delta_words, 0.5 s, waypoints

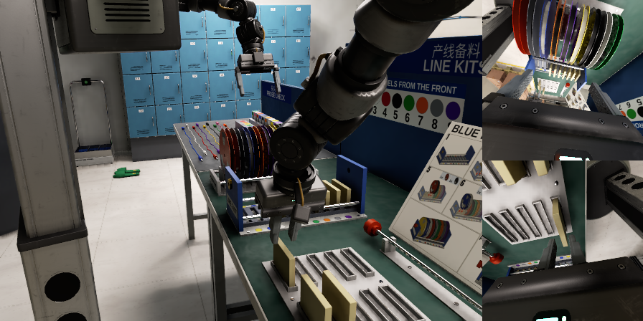R 68 325 623, -8 94 33, -97 1 -25, 25. L 57 120 1205, 12 87 -48, 97 0 25, 110. Base. Camera 413, -1 28 96, 100 3 0

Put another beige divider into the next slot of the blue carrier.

R down 33 away 2 tipaway 0 L away 1 B500500500
